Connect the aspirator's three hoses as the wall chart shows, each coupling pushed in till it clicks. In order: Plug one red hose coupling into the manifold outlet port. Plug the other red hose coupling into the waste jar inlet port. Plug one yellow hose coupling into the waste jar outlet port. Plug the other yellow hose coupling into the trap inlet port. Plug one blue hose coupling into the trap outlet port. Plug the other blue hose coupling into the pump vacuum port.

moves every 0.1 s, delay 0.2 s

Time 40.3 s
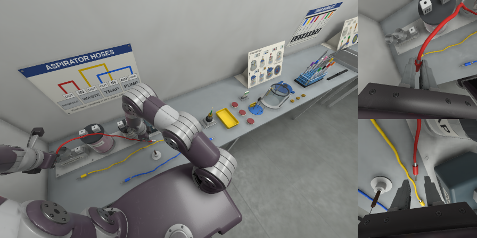C556 R452699347512598515474488596032e472580320 L375639294474591532595531490015e426534249

hold
R501500500
hold
R502499500
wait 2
R500504500500500499493
R500509500
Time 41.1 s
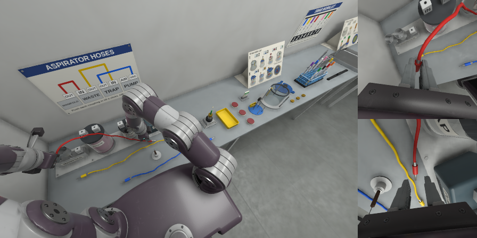C556 R453699348511598515474488596032e472580320 L375639294474591532595531490015e426534249

R500515500501500498500
R499519500501501498500
R499521500501501498500
R499519500501501499500
R499516500
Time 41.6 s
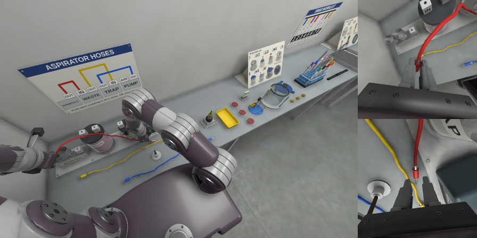C556 R452705348515598516474488596025e469586321 L375639294474591532595531490015e426534249

R499513500
R499509500
R500505500
R501502500
hold
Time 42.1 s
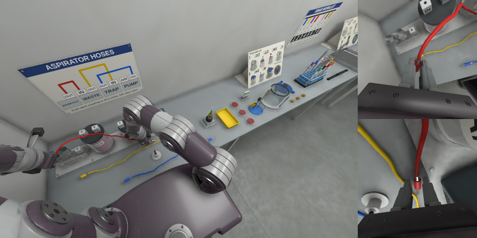C556 R451714348516597516475488596025e467595321 L375639294474591532595531490015e426534249

hold
R501499499500500500475
hold
hold
R501499500
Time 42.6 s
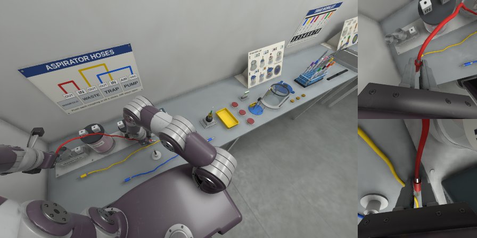C556 R451714348516597516475488596015e467595321 L375639294474591532595531490015e426534249

hold
hold
hold
hold
hold
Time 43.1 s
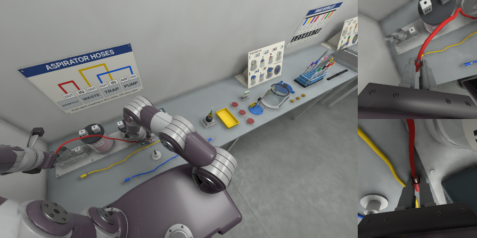C556 R451714348516597516475488596015e467595321 L375639294474591532595531490015e426534249

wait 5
R502496499
R503491499
R504482498500500501500 L501497499501500500500
R504473499499501503500 L501495499503499500500
R505464499497502506500 L501492499505499501500
R506457499496503509500 L500488498508498501500
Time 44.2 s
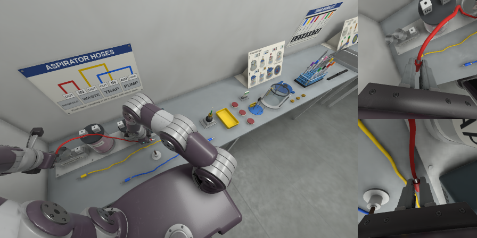C556 R452709348515598516475488596015e468591321 L375638294474591533595531491015e427534248

R505450500495504512500 L498484497511498501500
R504447501493505515500 L497481497513497502500
R498447500493506516500 L496484499513496502500e510503489
R492449498494506517500 L494490502512496501500e501503495
R481452496495505518500e516480495 L490499507511495500500e493507501
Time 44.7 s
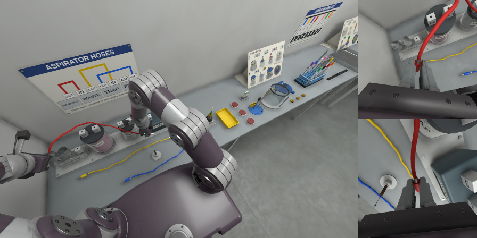C556 R453685348495600508484491598015e479569322 L373632294470583547594534501015e432534243

R471456493495504518500e511485496 L487508511510494499500e486512506
R463457490497504519500e507488495 L485516514509494498500e478515510
R459459488498505519500 L485522515509493498500e474517514
R461463489499505518500 L487522514508493498500
R467469490498503515500 L489518512506494498500
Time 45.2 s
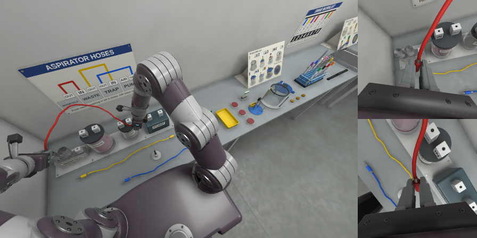C556 R439662345465594503495495600015e490553316 L367636299467575558594530516015e427539244

R476475493499502512500 L493512509504496498500
R485484496499501508500 L497508506503498499500
R493492498 L500503503502499500500
hold
hold
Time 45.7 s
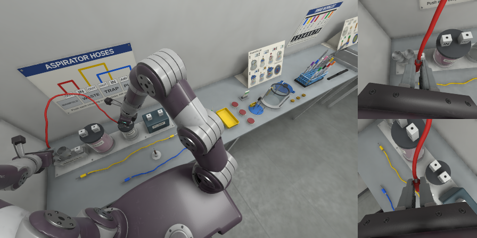C556 R426649341447585503501497600015e492548310 L362643304465571561594525525015e418545249

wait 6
L501498500
hold
B498501500
L502499500 B489505500
B475512500
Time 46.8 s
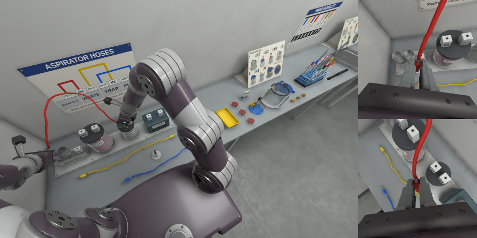C556 R425649341447585503501497600015e492548310 L362642304465571561593525526015e418546249

B462518500
L501497491 B455521500
B455521500
B461518500
B474512500
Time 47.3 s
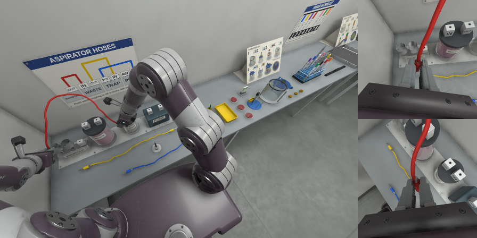C556 R426649340447585503501497600015e493547308 L362642303464570561593525526015e418545248

hold
hold
hold
hold
hold
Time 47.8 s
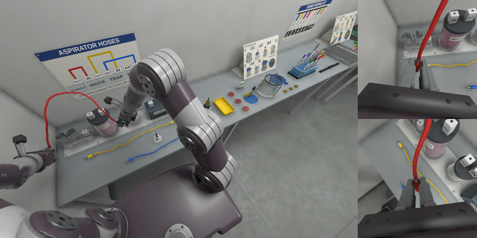C556 R426649342447585503501497600015e492548312 L362642305465570562593525526015e418546251

hold
hold
hold
hold
hold
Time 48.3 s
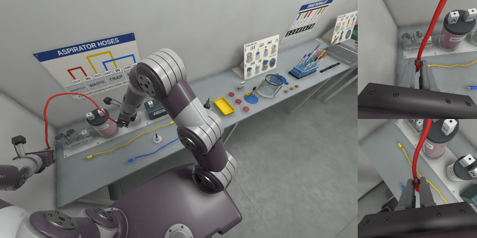C556 R425649341447585503501497600015e492548311 L362642305465570562593524526015e418546250

hold
hold
hold
hold
hold
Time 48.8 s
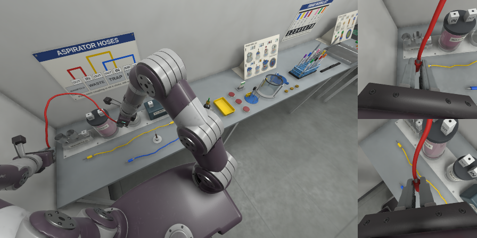C556 R425649341447585503501497600015e492548310 L362643304465571561593525526015e418546249

hold
hold
R496498500500500502500 L500500502502499500500
R488496501500500505500 L498502505504498501500
R476495502500501509500 L496505511507498501500
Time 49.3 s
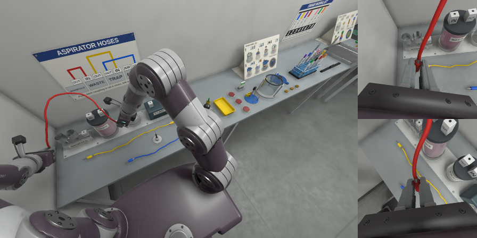C556 R425649341447585503501497600015e492548310 L362643304465571561593525526015e418546249

R466493502500501513500 L493507516509496501500
R457491504500501517500 L489513518512495501500
R452490505500501520500 L485518518513495501500
R451490506500501521500 L482524516514496500500
R453491507501501521500 L479529513513497498500
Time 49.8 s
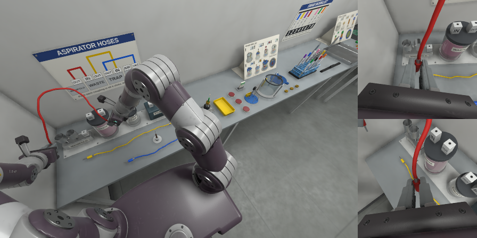C556 R411647342433575503503498600015e487553312 L358647311461562568592521534015e413553253

R455492507501501521500 L476535510512497497500
R458493507501501520500 L476537508512497497500
R462493506500501519500 L478534506511498497500
R468494505500501517500e490519503 L481529504509498497500e481543502
R479495504500501512500e490514502 L487520503507499498500e490533500
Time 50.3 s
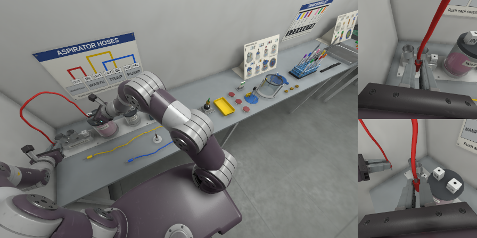C556 R386644346412547504505500600015e478567315 L346663319459547578590508543015e397574259

R488496502500500508500e493510503 L494512501504499499500e495522499
R495497501500500505500 L498504500
hold
hold
hold
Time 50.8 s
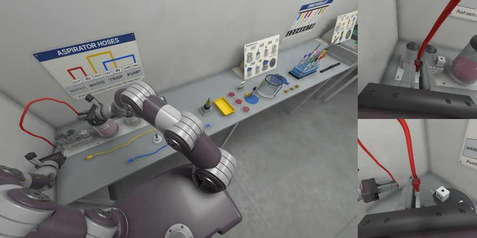C556 R375642348405530505506501600015e473576317 L339673321459540582589501545015e391588259

hold
hold
hold
R502499499 L502499499
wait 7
R501498502 L504497506
R500498505e500502502 L507494513e510501506
R499497510e498503502 L513491524e519501509
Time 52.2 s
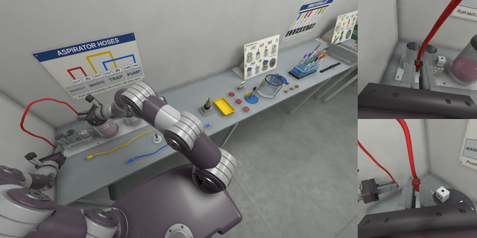C556 R375642348405530505506501600015e472576317 L339673320459540582589501545015e391589259

R499495514501500499500 L518487533501500500500e521499515
R499495517 L522485541
R498495519 L523485544
R498497518 L522488542
R498498517500500499500 L518492538
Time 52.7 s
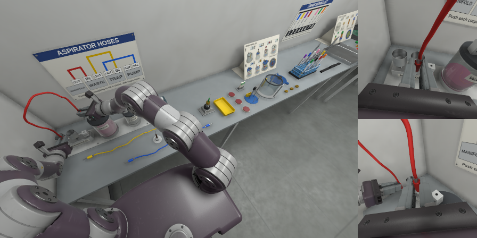C556 R374641354405531505506500600015e472578320 L346669334459540582589500545015e399587266

R498501516 L510502529
R498504515500501499500 L502511520
R498508512 L495519510
R498508510501500499500 L491521504
R500507507 L492518500
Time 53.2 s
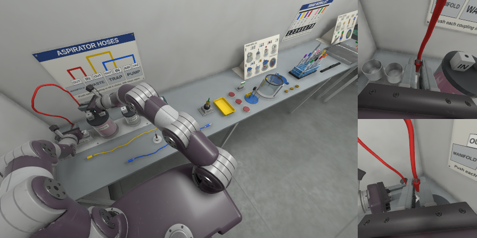C556 R371642363405532505506501600015e472583324 L352669352459540582589500545015e404590275

R501503504 L495511499
R502501501 L499504499
L501500499
R502499499
hold
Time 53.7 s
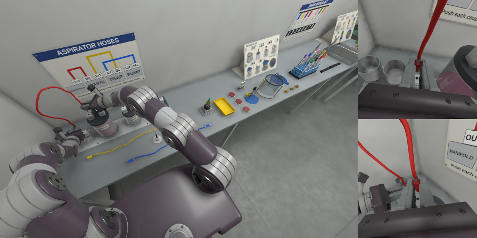C556 R371645366406533506506500600015e472588326 L349677354459540582589500545015e402598277

hold
hold
hold
R502498498
hold
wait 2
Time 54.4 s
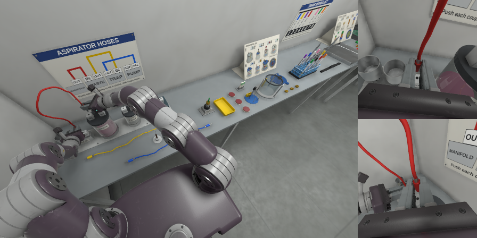C556 R371645366406533506506500600015e472588326 L349677354459540582589500545015e401598277

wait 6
R502499497 L503500500
R502501495 L505501501
R502503494 L507503502
R502504494 L507504502
R502505496500500500500 L505505501
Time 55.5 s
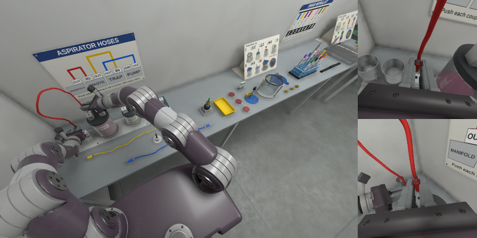C556 R371646365406533506506500600015e471588326 L350678354459540582589500545015e402598278

R502506498 L503506500
R501507499 L502507500
R501507499 L502507500
R502505499 L501505500
R503504499 L501503499
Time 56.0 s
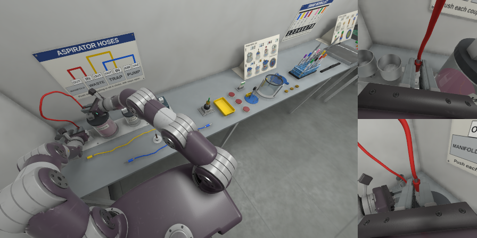C556 R370649364406533506506500600015e471590325 L351681355459540582589500545015e402601279

L502502499
L502501499500500500500
hold
hold
R503500500 L502501500
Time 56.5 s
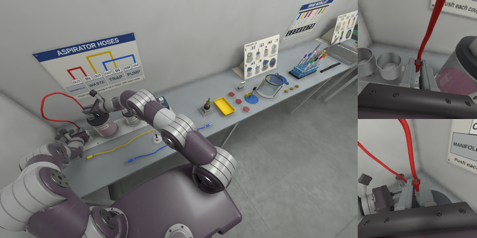C556 R370651364406533506506500600015e470592326 L351683355459539582590500545015e402603279

R503501500 L502503500
R503504500 L502505500
R503507500 L502509500
R503510500 L501511500
R503513500 L502511499
R502516500 L502515499
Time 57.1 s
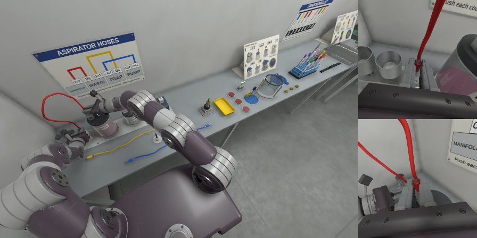C556 R370652364406532505506500600015e470593326 L351684355459539582589500545015e401605280

R502519500 L502518499
R502522500 L502520500
R502525500 L502517500
R503522500 L502515500
hold
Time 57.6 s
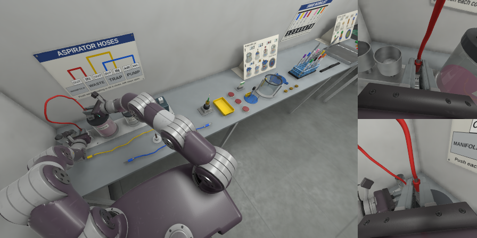C556 R369654365405530506506499600015e468597328 L349688356458536583589500545015e400610281

R503515500
hold
hold
R503506499 L502508499
R503501499 L501502499
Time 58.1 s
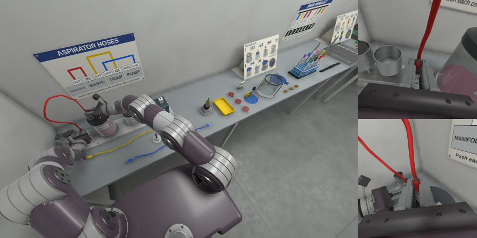C556 R369657365405530506506499600015e468599328 L350688356458535584590500545015e400610281

L501501499
R503500499499500498510 L502501499498500499510
hold
hold
L501498499
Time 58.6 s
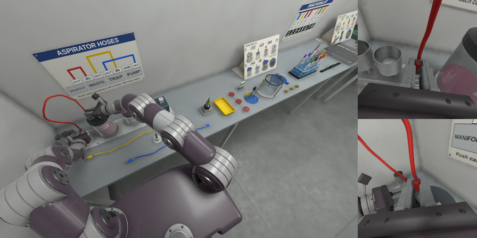C556 R370657364406533505506500600025e470597326 L351688355459539583590500544024e401608280

hold
R505498498 L503497496
R508497498 L505496493
R513495499 L508494487
R518493498 L513493481499501500500e508492486
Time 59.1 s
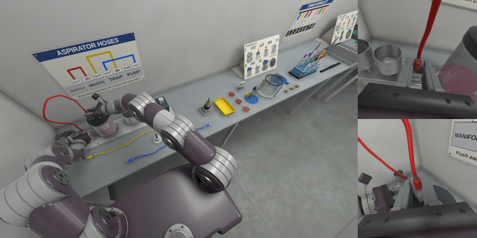C556 R371657363406534505506500600025e470596326 L351688354459539582590500544025e401607279

R522490493501499498500e510479498 L519491476497503500500e513487481
R525488488501499496507e512475495 L526491471494505501507e514481480
R528487484502498492500 L534492468491508501500
R530486482503496489500 L537493468489511502500
R533491484503496487500 L535495471487512502500
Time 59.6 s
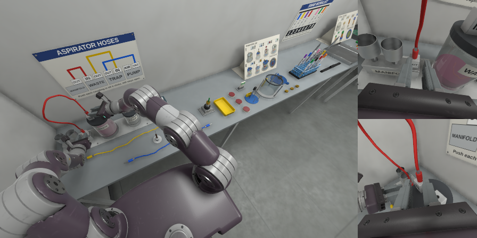C556 R380653361407536505505499600027e475585325 L359684343462543582591502541031e406600271

R537496489503496485500 L528496476486513502500
R541500495503496484500 L518496484486514502500
R543502499503496484500 L509496490486514502500
R545504500503496484500 L501496494486513502500
R545505500504496484500 L497495496486513503500
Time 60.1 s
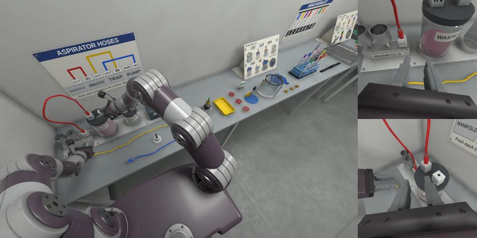C556 R397649355417556503498493600032e482567321 L373682330477560577597513519032e410586265

R545504501504496484500 L495495496486513503500
R546504501504497484500 L495495496485513503500
R546504501504497483500 L495495496485513502500
R545505501503497483500 L496495496486513502500
R543506504503497484500 L495496496486513503500
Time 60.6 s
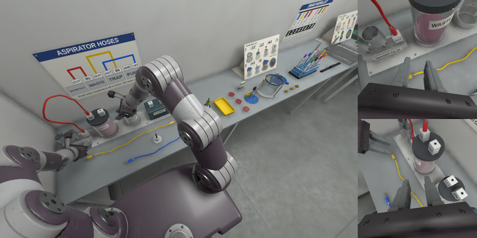C556 R421651356435576503490487599032e492556320 L372680328490577563598520492032e405577267

R540509507504497484500 L496497496486513504500
R536513510504496483500 L497499495486512505500
R531517512503497483500 L497500494487512506500
R528520515503497484500 L497501494487512507500
R526521517504497484500 L498503494486513507500
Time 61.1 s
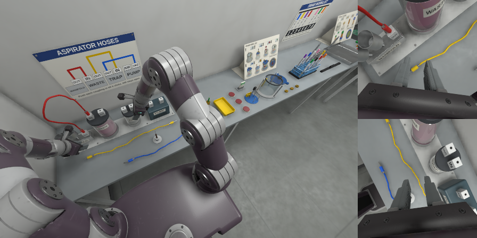C556 R441655359458591505480485597032e496551319 L369678326497590544591520465032e400569274

R527522517504497484500 L499504494486512507500
R528522517504497484500 L498504494487512508500
R530524517504497484500 L497506494487512508500
R531525517505498484500 L497508495487511508500
R533527517505498484500 L497510496487511509500
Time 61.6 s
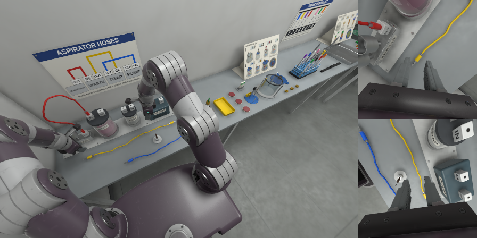C556 R455666367485598508470487595032e494558325 L367680323492597523578520441032e399567281

R534528517505497484500 L497512496487511510500
R534528517504497484500 L496513497487510510500
R534528517505497484500 L496513497487510511500
R533527516505497484500 L496513497487510511500
R531527515505497486500 L496514497488510510500
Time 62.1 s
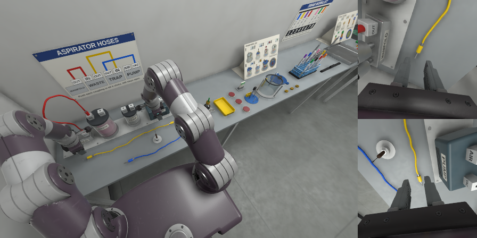C556 R472681375512598514462491592032e491569332 L365686322480598503562515423032e402573288

R526526513504498488500 L497516498489509508500
R519525510503499491500 L498517499491507507500
R511522506502499495500 L499518499494504505500
R505518503502499498500 L500517499497503503500
R501512501 L500513498
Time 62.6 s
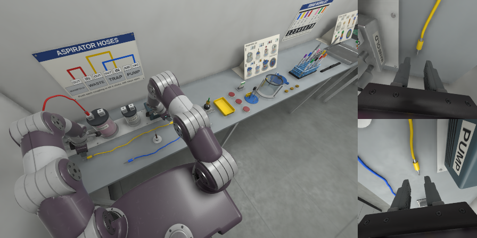C556 R486695382533592521457495590032e489583339 L362694321464593488546507412032e405584295

R500507500 L500508499
L501503499
R501500499500500500500
L501499499
hold
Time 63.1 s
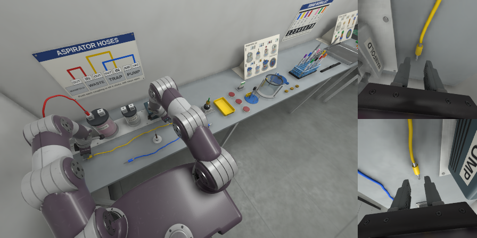C556 R487701383534591522456495590032e488589340 L362700321461591487544506410032e405590297

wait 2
R500500500
L500499498
hold
R500499499
hold
